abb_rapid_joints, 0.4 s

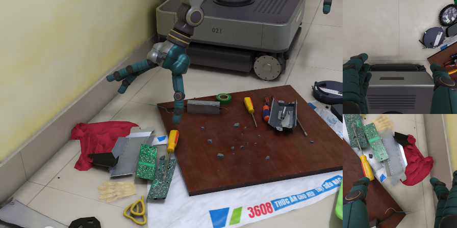R joints 88 103 -5 49 47 -23 47, -74 -833 140, -30 -43 -85, -95 7 30, 202, tips 0 -119 232, 37 164 206, 0 117 234, -37 164 206. L joints -8 96 0 96 67 -22 33, 449 -46 338, 0 0 -100, 0 -100 0, 202, tips 0 120 232, 37 -117 234, 0 -117 234, -37 -117 234. Torso joints 21. Camera 573 -2116 963, -34 78 -52, 92 39 -3
T_ROB_R: MoveAbsJ [87.6,102.7,-4.8,48.9,46.9,-23.3,47.4], vmax, fine, tool0;
T_ROB_R: g_MoveTo 201.7;
T_ROB_R: Set_thumb [0.0,-119.1,232.3];
T_ROB_R: Set_index [36.8,164.4,206.3];
T_ROB_R: Set_middle [0.0,116.8,234.0];
T_ROB_R: Set_ring [-36.8,164.1,206.4];
T_ROB_L: MoveAbsJ [-8.1,95.5,0.5,96.4,66.8,-22.2,33.3], vmax, fine, tool0;
T_ROB_L: g_MoveTo 201.7;
T_ROB_L: Set_thumb [0.0,119.6,231.8];
T_ROB_L: Set_index [36.8,-116.9,234.5];
T_ROB_L: Set_middle [0.0,-116.9,234.5];
T_ROB_L: Set_ring [-36.8,-116.9,234.5];
Set_torso [21.4];

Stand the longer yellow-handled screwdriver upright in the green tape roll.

T_ROB_R: MoveAbsJ [87.6,105.1,-5.7,44.0,50.5,-21.8,44.3], vmax, fine, tool0;
T_ROB_R: Set_thumb [0.0,-118.6,232.2];
T_ROB_R: Set_index [36.9,164.4,206.3];
T_ROB_R: Set_middle [0.0,116.7,234.1];
T_ROB_R: Set_ring [-36.9,163.9,206.4];
T_ROB_L: MoveAbsJ [-8.1,95.5,0.4,96.4,67.1,-22.0,33.1], vmax, fine, tool0;
